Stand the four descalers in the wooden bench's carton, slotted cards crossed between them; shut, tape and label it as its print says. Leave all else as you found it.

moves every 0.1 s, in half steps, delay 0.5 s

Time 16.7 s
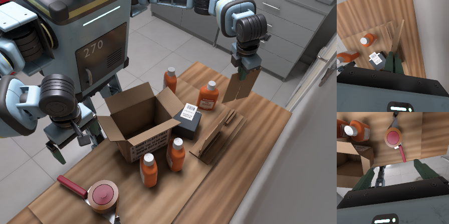C551 R444654338500600500440500420110e371617329 L575646412520598506530500405002e544610481

L455504463500556500500
L466504474500542500500
L480502486500524500500
L493502495
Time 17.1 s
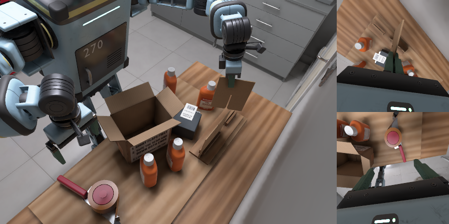C551 R444654338500600500440500420110e371617329 L564647402521598496480500402002e543611479

L499500498500502500500
hold
hold
L512506497
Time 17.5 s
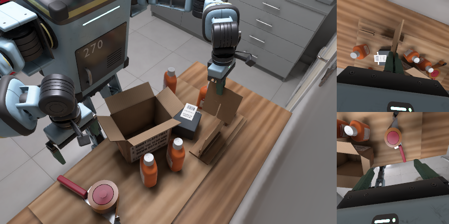C551 R444654337500600500440500420110e371617329 L554648394517598488442500419002e542612476

L522514494
L528522493
L528526493500502500500
L518530494
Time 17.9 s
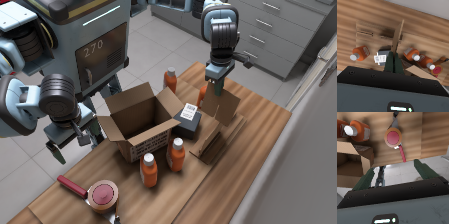C551 R444654338500600500440500420110e371617329 L553649394517598487438500421002e542613476

L505532497
L500536500
L500540500
L498554501e504522507
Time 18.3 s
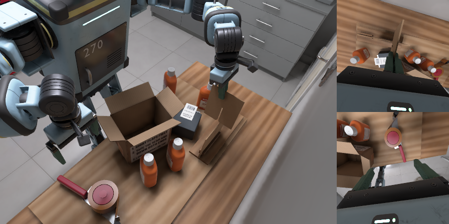C551 R444654338500600500440500420110e371617329 L558652392516598487438500421002e541614475

L497574502
L499588503
L501588502
L503592501
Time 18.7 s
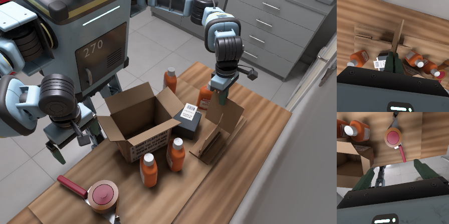C551 R444654338500600500440500420110e371617329 L560659392516598487438500422002e541618474

L503588501
L503572501
L500558500
L500536500
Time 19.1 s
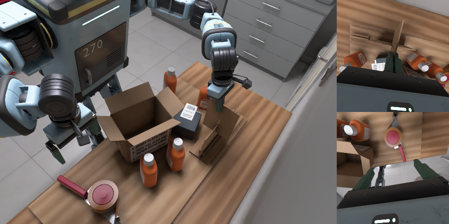C551 R444654338500600500440500420110e371617329 L559671392517598486438500422002e542623476

hold
hold
hold
L500500500
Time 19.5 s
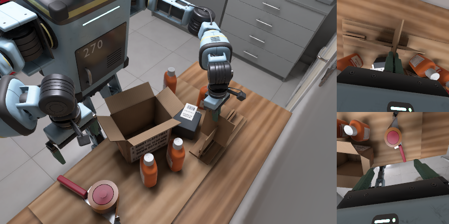C551 R444654338500600500440500420110e371617329 L560685392517598487438500422002e542631476

L500482500e504484502
L502448499e505466501
L502416499e503454501
L500392500e499446498
L501382502e497440495
L502376499e495436491
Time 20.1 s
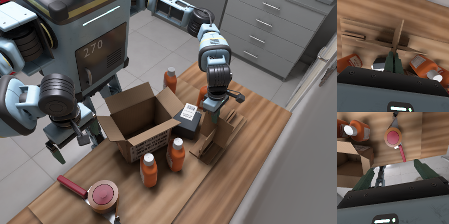C551 R444654338500600500440500420110e371617329 L559686392517598487438500422002e541632476

L502376499e490436487
L497374499e484434484
L488378500500502500500e479434484
L456402500500512500500
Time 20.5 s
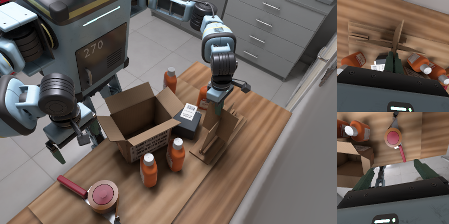C551 R444654338500600500440500420110e370617329 L560670392517598487438500422002e542623475

L419428501500522500500
L392462501500530500500
L378486502500532500500
L372500503500534500500e497498495
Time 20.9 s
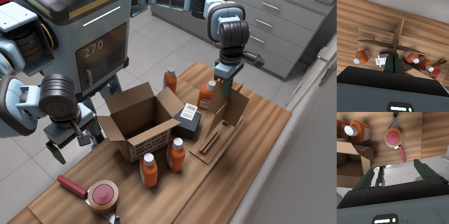C551 R444654337500600500440500420110e371617329 L560646392516598487438500422002e540609473

L369502502501536502500e493496488
L369502502501536502500e486480485
L369502502501534502500e482476481
L369500502499534503500e477482472
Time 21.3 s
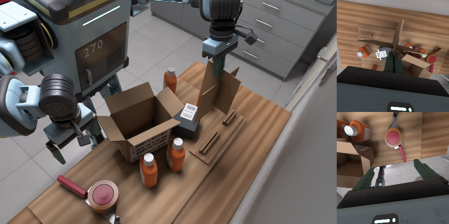C551 R444654338500600500440500420110e371617329 L547626392515598485429500429002e538601472

L372508503499534503500e474494464
L393530503500528500500
L420552503500522500500
L457556502
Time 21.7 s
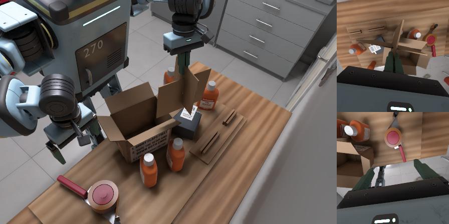C551 R444654338500600500440500420110e371617329 L516626393510598482412501453002e536599470

L487542501499504503500
L500522500
hold
hold
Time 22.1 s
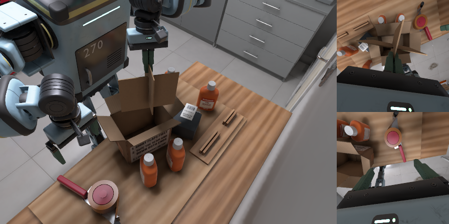C551 R444654338500600500440500420110e371617329 L490628393506598480403501475002e531597463

hold
L505514504
L510528508
L512542512
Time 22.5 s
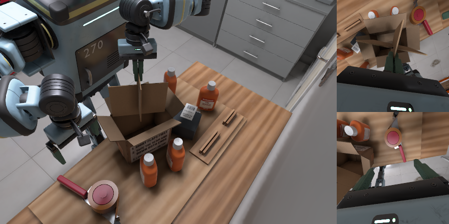C551 R444654338500600500440500420110e371617329 L484637393504598479402500481002e531602461

L510552513
L505564509
L501572502500498500500
L497582499500488500500
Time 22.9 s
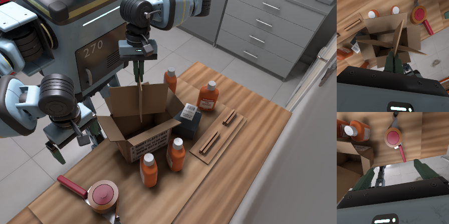C551 R444654337500600500440500420110e371617329 L485639394504598479402500481002e532603462

L495588499500474500500e498538492
L492590498500466500500e493538488
L492590498501462502500e489544485
L493590500501466502500e490548487
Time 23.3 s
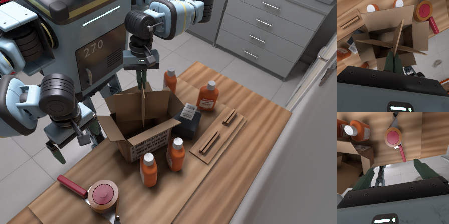C551 R444654338500600500440500420110e371617329 L487652396504598479402500480002e535609464

L495586499501474502500e489546490
L496578500500486500500
L498568501
L498556501
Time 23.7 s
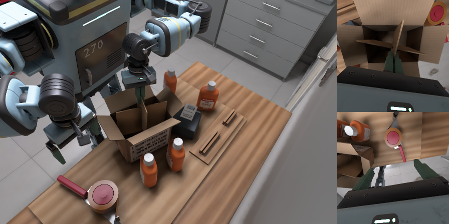C551 R444654338500600500440500420110e371617329 L486671395508598480408500461002e534618462

L501554502
L501546502
L501538502
hold
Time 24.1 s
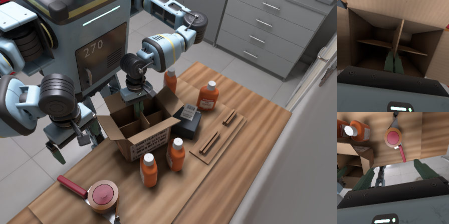C551 R444654337500600500440500420110e371617329 L485689395512598482415500447002e532628460

L501516502
hold
hold
L501514502
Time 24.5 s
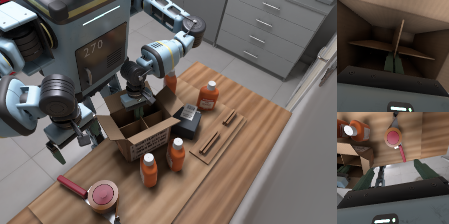C551 R444654338500600500440500420110e371617329 L485696395512598482415500447002e531633460

L501516502
L501516502
hold
hold
L502500499
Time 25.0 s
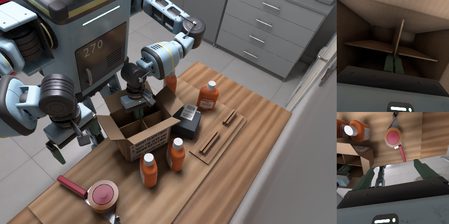C551 R444654338500600500440500420110e371617329 L485698395511598482415500447002e531635460

hold
hold
R500498500
L500500500
hold
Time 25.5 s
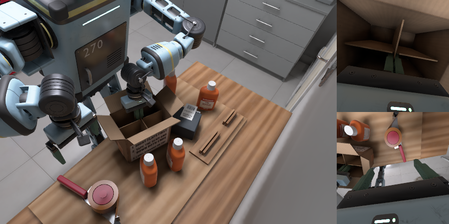C551 R444654338500600500440500420110e371617329 L485698395511598482415500447002e531635460

hold
hold
L500500500500500500522
hold
hold
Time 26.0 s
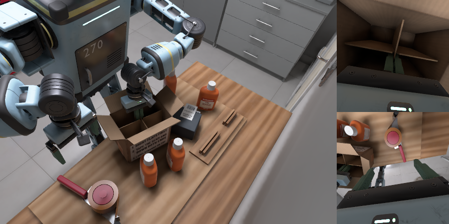C551 R444654337500600500440500420110e371617329 L485698395512598482415500447002e531635460

hold
hold
hold
L500494500
L501480502
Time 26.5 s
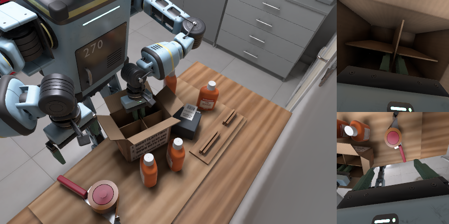C551 R444654337500600500440500420110e371617329 L485698395512598482415500447024e531635460

L501448502
L502416503501498502503
L508396514502496503500
L516396532505492504509e523442524
L529424566508482509500e535458549
L541458594512474512510e547484577
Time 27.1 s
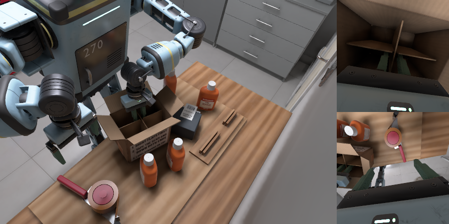C551 R444654337500600500440500420110e371617329 L485697395511598482415500447024e531634460

L548484611514470515500e551502595
L549498615515468517510e547508609
L547504616515468517500
L549502615514468515510
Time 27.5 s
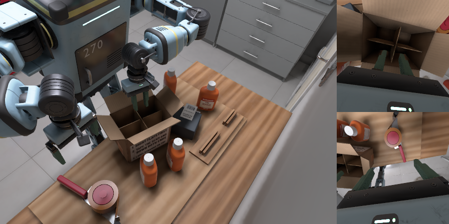C551 R444654337500600500440500420110e371617329 L487675398510598483417499444036e535623463

L549504615515468517500
L547506616516468516510
L547508616516468516500
L546518610514470515504
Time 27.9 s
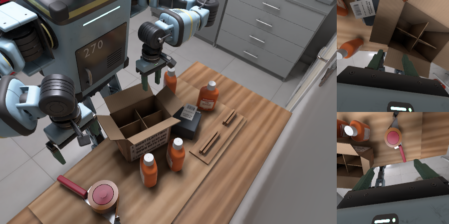C551 R444654338500600500440500420110e371617329 L496669421502600493431496428056e545622483

L535544584510476513500
L522568557508484509500
L510564529e490518534
L504542507503498501500e496510509
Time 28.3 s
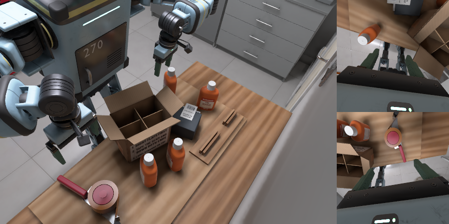C551 R444654337500600500440500420110e371617329 L505669442492600500448496415073e550624511

L502520499
hold
hold
hold
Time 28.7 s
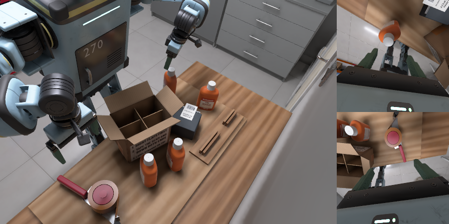C551 R444654338500600500440500420110e371617329 L513678464480598506467499406080e546628535

L504508502499496498490
L509520507499492498479
L510538508500492500500
L509548507500494500492
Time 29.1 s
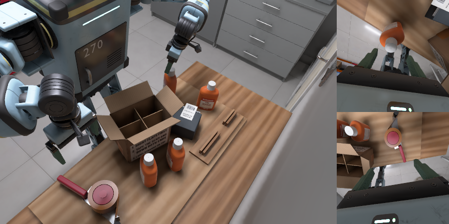C551 R444654337500600500440500420110e371617329 L514684465479598507468500405080e545630536

L506544506500496500500
L501530502
L500516500
hold
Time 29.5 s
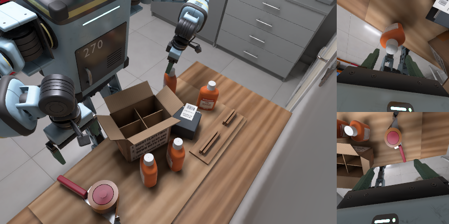C551 R444654337500600500440500420110e371617329 L515686466480598506471500404065e545630538

hold
L500500500500500500460
L500500500500500500460
L500500500500500500460
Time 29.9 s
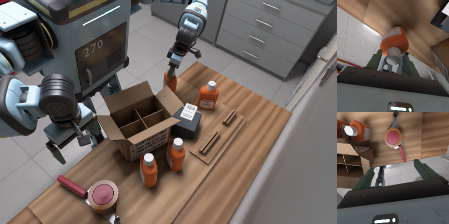C551 R444654337500600500440500420110e371617329 L516694467480598505474500403057e544634539

L500500500500500500462
hold
hold
L500484500
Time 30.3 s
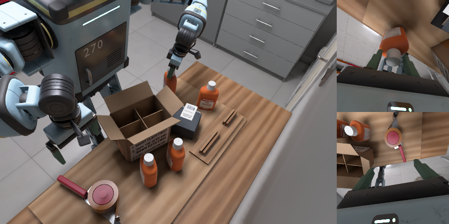C551 R444654337500600500440500420110e371617329 L516695467480598505474500403052e544634539

L500462500
L502428499
L502396499
L501378497e508446493
L501374497e508442490
